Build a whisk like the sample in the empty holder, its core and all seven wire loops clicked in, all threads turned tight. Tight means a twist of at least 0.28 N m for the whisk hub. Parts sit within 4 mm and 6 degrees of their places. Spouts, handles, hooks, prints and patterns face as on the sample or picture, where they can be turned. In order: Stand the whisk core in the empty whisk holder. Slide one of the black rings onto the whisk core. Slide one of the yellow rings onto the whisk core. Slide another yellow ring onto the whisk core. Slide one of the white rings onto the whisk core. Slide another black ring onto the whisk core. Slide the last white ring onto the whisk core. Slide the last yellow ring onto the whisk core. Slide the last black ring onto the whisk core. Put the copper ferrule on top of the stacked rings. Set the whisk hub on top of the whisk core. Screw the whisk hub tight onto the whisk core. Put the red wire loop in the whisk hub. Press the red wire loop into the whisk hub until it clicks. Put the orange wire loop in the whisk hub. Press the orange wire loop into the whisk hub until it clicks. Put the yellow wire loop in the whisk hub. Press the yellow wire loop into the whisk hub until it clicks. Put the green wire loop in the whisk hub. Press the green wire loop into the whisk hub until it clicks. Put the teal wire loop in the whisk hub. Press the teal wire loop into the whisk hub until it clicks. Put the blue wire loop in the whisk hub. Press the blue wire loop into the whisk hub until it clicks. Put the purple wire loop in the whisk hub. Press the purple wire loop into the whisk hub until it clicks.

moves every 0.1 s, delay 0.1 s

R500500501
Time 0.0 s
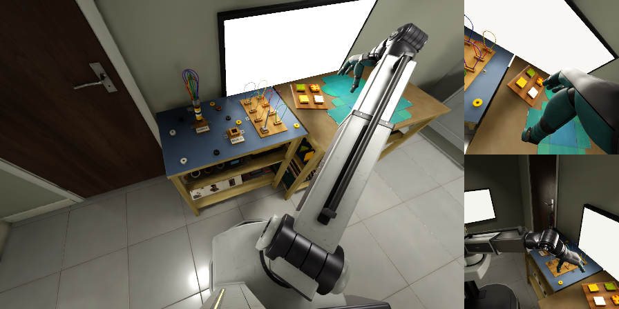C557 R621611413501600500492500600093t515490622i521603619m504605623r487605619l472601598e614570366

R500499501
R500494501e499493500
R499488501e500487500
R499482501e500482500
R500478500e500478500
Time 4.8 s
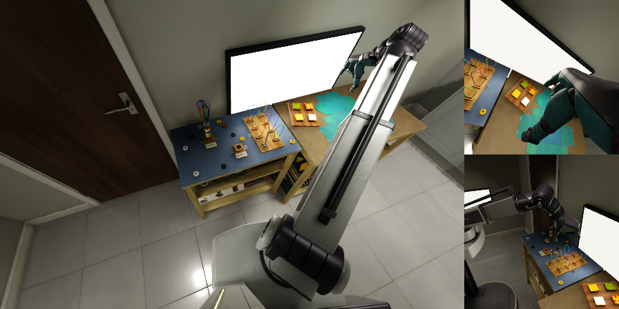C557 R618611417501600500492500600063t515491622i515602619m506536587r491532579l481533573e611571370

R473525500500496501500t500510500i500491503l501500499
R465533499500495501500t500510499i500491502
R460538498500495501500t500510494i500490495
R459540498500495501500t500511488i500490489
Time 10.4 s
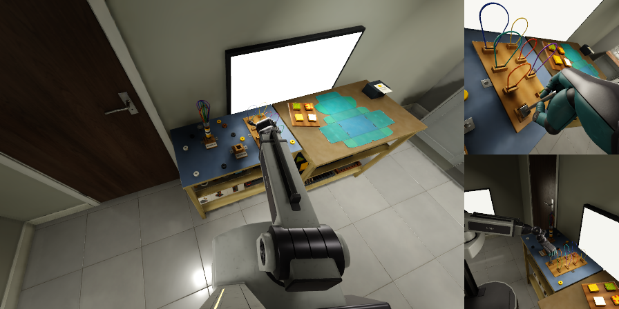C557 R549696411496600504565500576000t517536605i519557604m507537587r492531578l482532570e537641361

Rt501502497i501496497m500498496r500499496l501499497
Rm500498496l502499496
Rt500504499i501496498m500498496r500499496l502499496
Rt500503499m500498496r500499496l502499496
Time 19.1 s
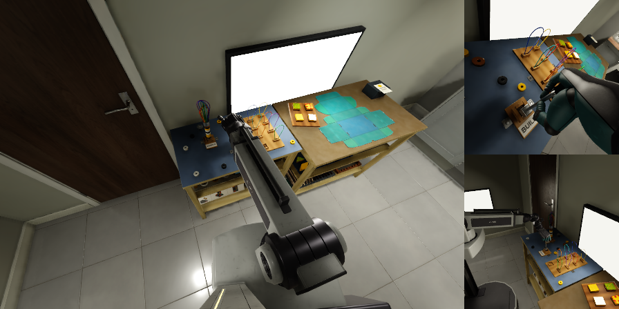C557 R510690406488599501573508568000t517538604i520556603m507533573r492529566l483531558e507635361

R502502502
R502502502
R502502502
hold
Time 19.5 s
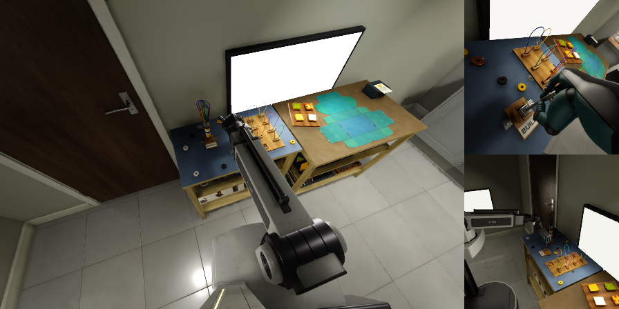C557 R510691407488599501573508568000t517538604i520556603m507533573r492529566l483531558e507635361

hold
hold
R500500501
hold
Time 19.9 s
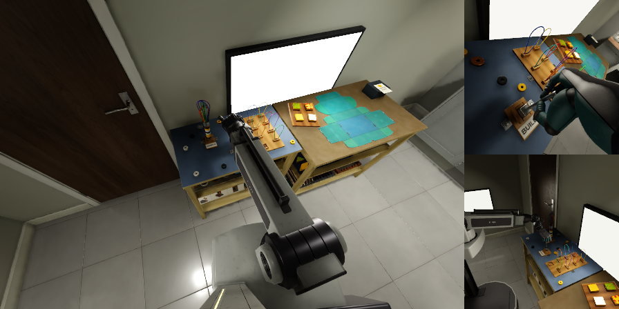C557 R510691407488599501573508568000t517538604i520556603m507533573r492529566l483531558e507636361

R500500501
R500501501
R500502501
R501502501
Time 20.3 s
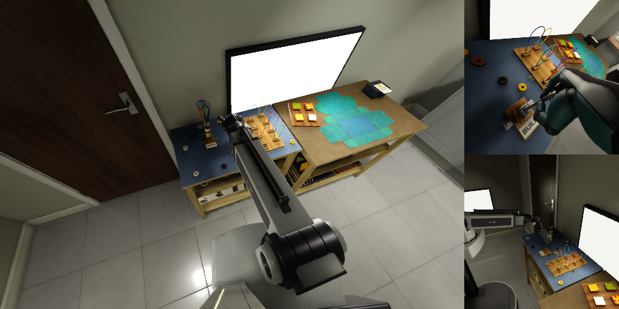C557 R510691407488599501573507568000t517538604i520556603m507533573r492529566l483531558e507636362

R501502501
R501503500
R501505500
R501505501
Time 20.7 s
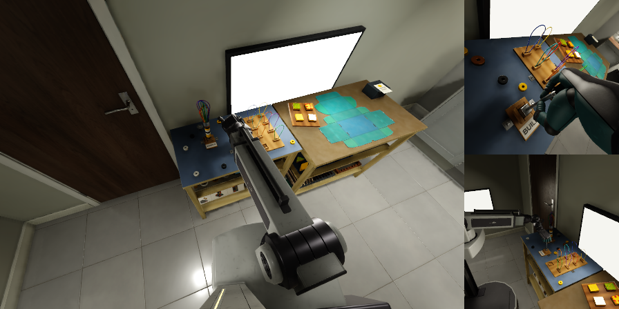C557 R510693407488599501573507568000t517538604i520556603m507533573r492529566l483531558e507637362

R501505501
R501505501
R500505501
R500505501
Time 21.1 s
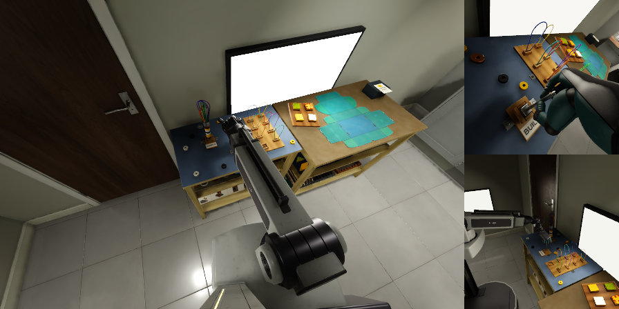C557 R510695407488599501573508568000t517538604i520556603m507533573r492529566l483531558e507639362

R501504500
R501502500500501500500
R501499501500500500500
hold
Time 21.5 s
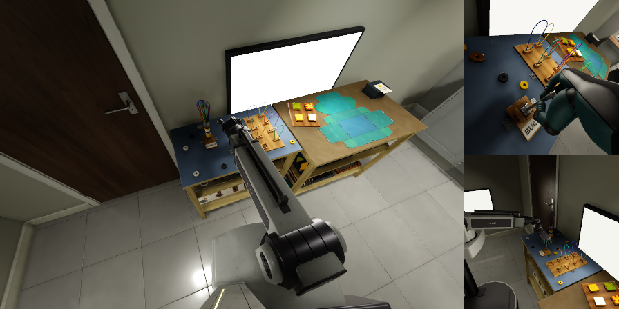C557 R510696407489599502573507568000t517538604i520556603m507533573r492529566l483531558e506640362

hold
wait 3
R501501500t501504497i500493496m500500501r499501499l500500502
R501501500500501500500t502511493i502487491m500500502r499501500l500500503
Rt503519487i504482485m500500501l500500502
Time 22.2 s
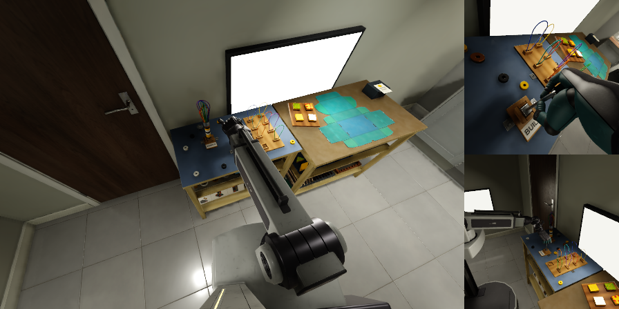C557 R510696407489599502573507568000t518538604i519555603m507532573r492529566l483531559e507640362

Rt503521484i505481483m500500499r500500497l501500500
R501501501t504523483i505481483m500500497l501500499
R501502501l501500498
R501503501i505481484m500500498r500500497
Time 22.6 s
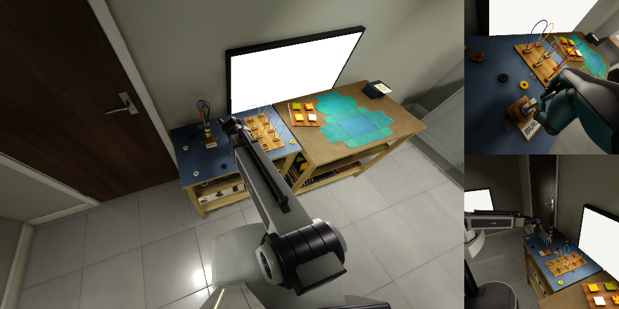C557 R510696407488599502573507567000t518538604i520554602m507532571r492529565l483531557e506640362

R501504501
R501506501
R501508501
R501510501
R501511501
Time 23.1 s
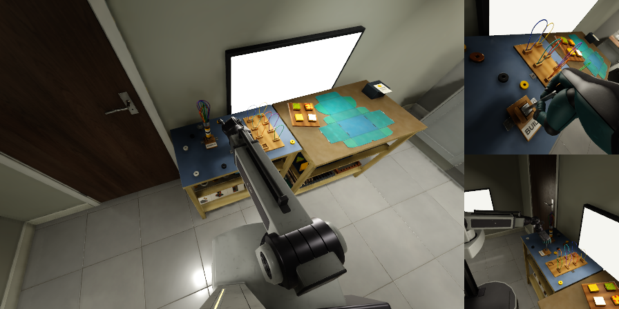C556 R510697407488599502573507567000t518538603i520554602m507532571r492529564l483531557e506641363

hold
hold
R502507502t501512493i502490494r500500499
R502503502t500501500i500501500r500500501
R502501502t500499500r499500500
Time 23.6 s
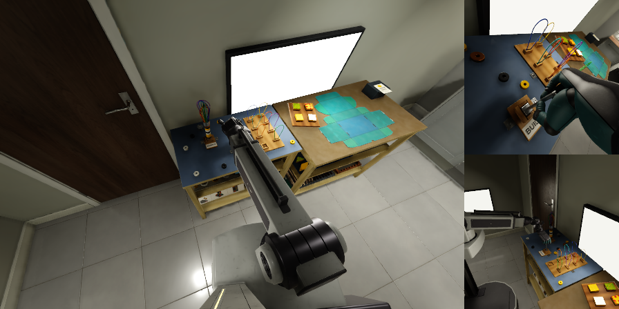C557 R513698405488599502573507568000t518537604i520555602m507532571r493529565l483531557e510642360

R502499501r500500499
R502498501t500499499i499500500r500500499
Rt500499499i500501500
Rt500495499i499505501m500500501r500500501l500500501
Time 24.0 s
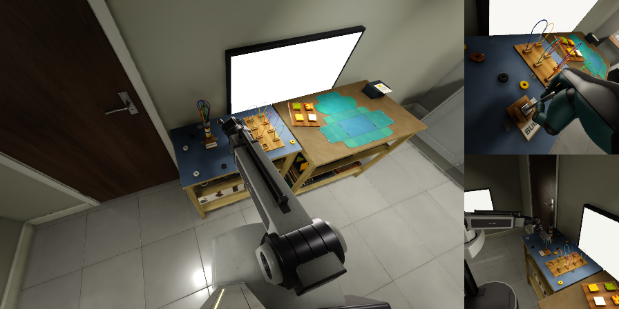C557 R510696407489599502574507567000t518535604i519556602m507532571r493529565l483531557e506640362

Rt500495499i499507502m500501508r499500503l500500502
Rt500496500i499505502m500501506r499501509l499500508
Rt500500501r499500503l500500506
Rt500498504i499505506m500501503r500500502
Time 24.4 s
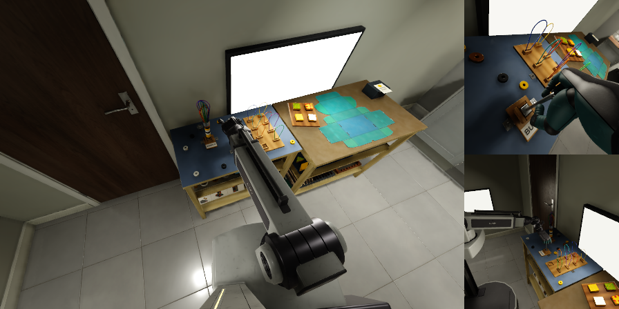C557 R510696407489599502574507567002t518530604i518562604m507533577r492529571l482531563e506640362

Rt500489511i497517514r500500501l500501502
Rt501473517i497532515m499502505r500501503
Rt500468514i499531508m499502508r500502504l500501502
Rt499473506i500523500r500502504l500501502
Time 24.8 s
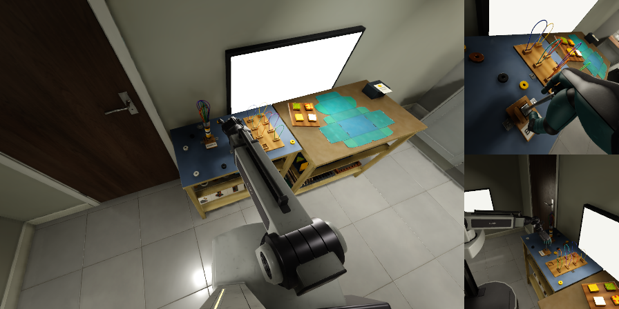C557 R510696407489599502574507567049t518501622i515596620m506535584r492531575l482532565e506640362

Rt499484501m500501504r500501504l500501506
Rt499492500
Rt497497500
R501499501t498502500i500499501
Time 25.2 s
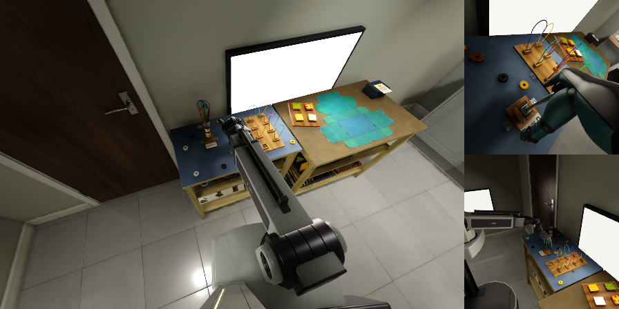C557 R510696407489599502574507567065t516490622i515603619m506536587r492531578l482532570e506640362

R502490499500498501500t499506500i500496502
R504479497500495502500t500509499i500493502
R507468499500489504500t500510499i500491502
R508462504501485506500t500510499i500490502
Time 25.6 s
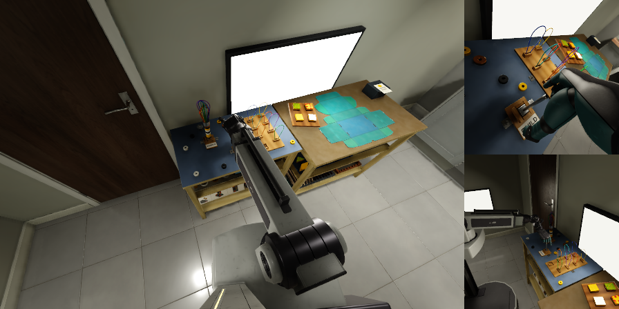C557 R512688406486599501567509574051t516499622i515596621m506536587r492531578l482532570e511633360

R504465517502483507500t500510500
R498475531502482508500t499511500i499495501
R493491541503482508500i499494501
R490507543504482507500t500502500i500492501
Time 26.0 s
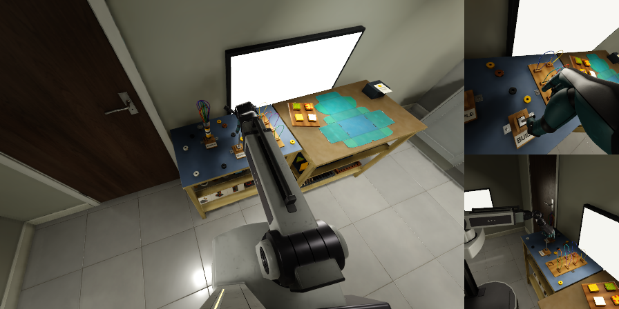C557 R510677420474597498540513591033t515513622i515586622m506536587r492531578l482532570e519624368

R489525539505482506500t500498501
R490537532506483505500t500498500
R490546524507485504500t500501500
R492550518507486503500t500503500
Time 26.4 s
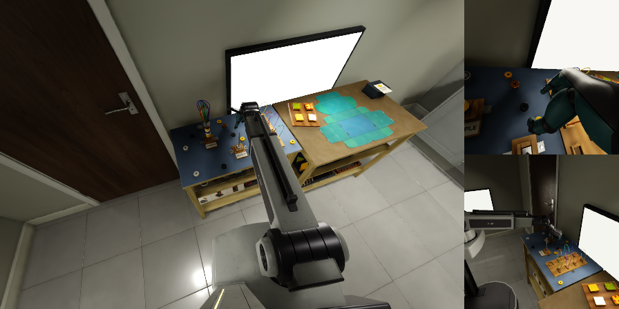C557 R505693432468595499515507599032t515512622i515582623m506536587r492531578l482532570e523638380

R493550513506487503500i500496500
R494548510505490503500t501510499i501488500m500499497r500499497l501500498
R497538506503493502500t500501500i500501500m500501500r499500500l500500501
R499526502502496501500m500501501l500500501
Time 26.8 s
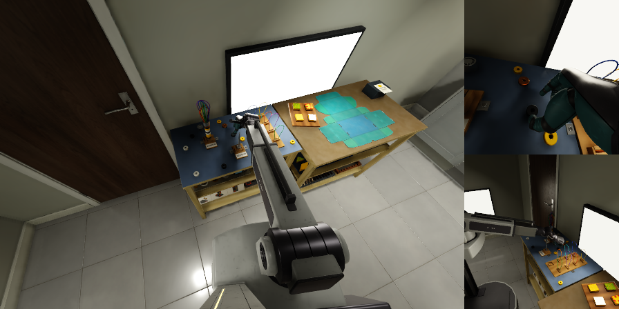C557 R502710436466594499502501600022t515518622i516575623m506536585r492531577l482532569e526657385

R500514500
R500505500t500498500
Rr500500499
hold
R500501500t500502500i499498500
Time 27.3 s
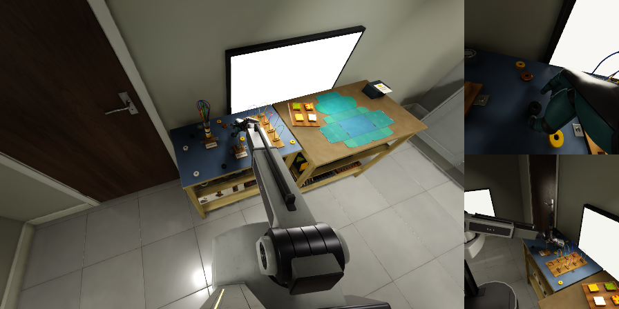C557 R502713436465594500501500600030t515514622i515581623m506537587r491531578l482532570e526660385

R499507500t500506500i499495500
R499512499500500499500t500509500i500491500
R500513499t500509500i500490500
R500511500i500490500
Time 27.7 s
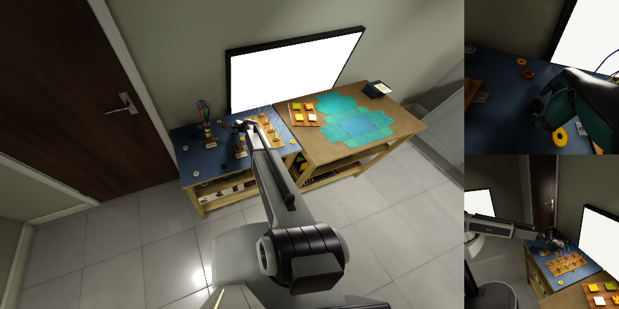C557 R502717436466594500501500600018t515522622i515573623m506537587r491531578l482532570e525664385

R500506501t500504500
Rt500505500i501493499
Rt500503500
Rt500503499m500499499
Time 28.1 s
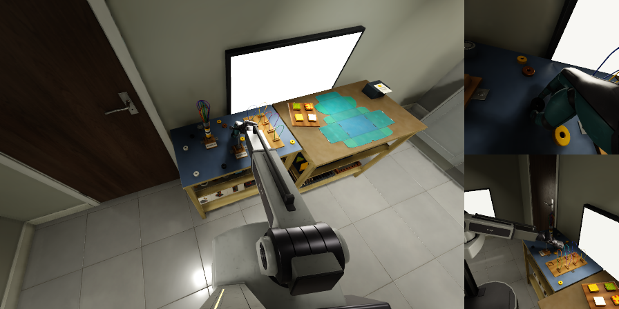C557 R501718436466594500501500600012t515524622i515566623m506537587r491531578l482532570e525664385

Rt500509497i501491498m500498496r500499496l501500498
Rt501515495i502485497l502499496
Rm500498496r501499496
Rm500498496r501499496l502499496
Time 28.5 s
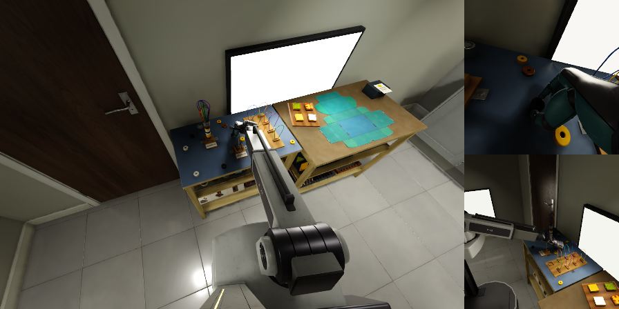C557 R501719436466594500501500600009t516525621i515565623m506534582r492530575l483531566e525665385

R501500500m500498496r500499496l501499496
R501491499m500499496r500499496l501499496
R501479497500499500500t501511497i502488497m500499496r500499496l501500496
R503464492500497501500t500506499i501493499m501499496r500499496l501500497
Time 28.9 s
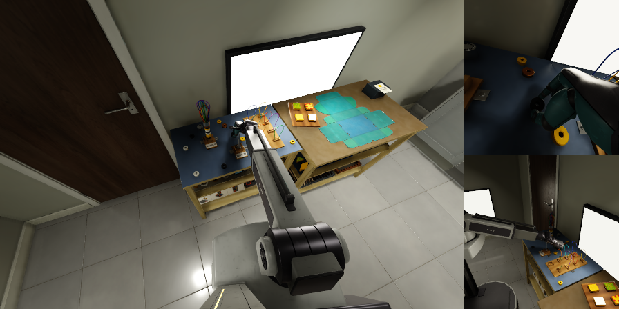C557 R502712434466594499499500600008t515525621i515565623m506533577r492529570l484530561e526661384

R505452487500495501500t500505499i500495499m501499496r500499496
R506446483500493500500t501506499i501494499m500500497r500500496l500501499
R506445480500492500500t501508498i501492499m500500497l500501499
R507446477500490500500t501510497i501490498m500500497r500500497l500501499
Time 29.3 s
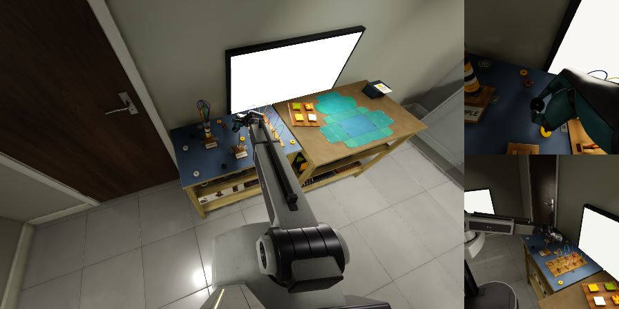C557 R504692427466594497491500600009t515525622i515565623m507532574r492529567l483531559e530641377

R509449474499489500500t501512497i501489498m500500497r500500496l500500499
R510460467499487501500t501513496i502487497
R511474462500486501500t501514496i502486497m500500498
R510492469500489501500
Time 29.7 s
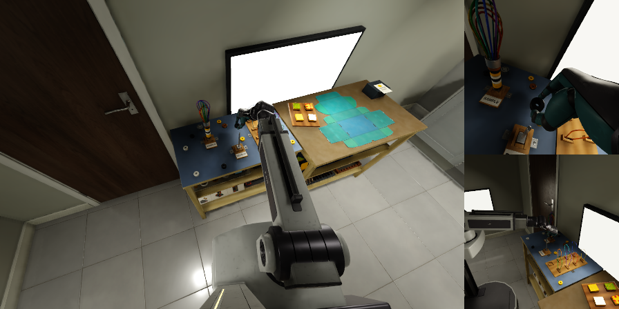C557 R508674413468594491473500596008t515525621i515565623m507532571r492529565l483531557e537627367

R506507480499493501500
R503509491t501512497i501489498l501500500
Rt501507499i501494499
Rt501506499i501495499m500500501l501500501
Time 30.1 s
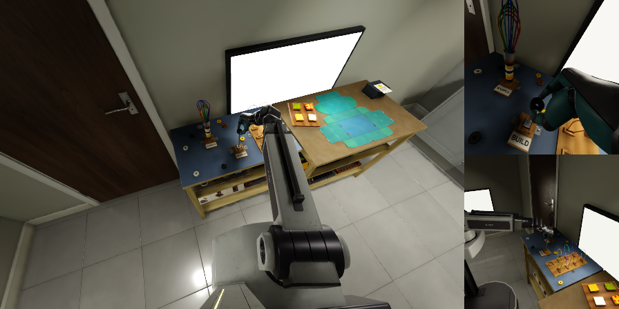C557 R510676407467594489467500594009t515525622i515565623m507532570r492529564l483531557e539628363

Rm500500502r499501500l501500502
Rm500500503l500500503
R501502503500499499500i500496499
R502504504
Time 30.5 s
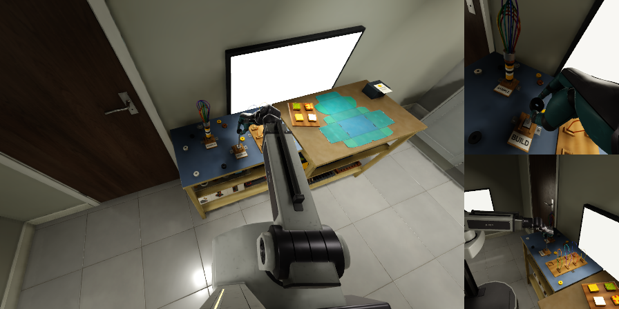C557 R510676408468594488466500594009t516524622i516565623m507532573r492529566l483531558e539628364

R502505503
R501505502
R500505501
R500505501
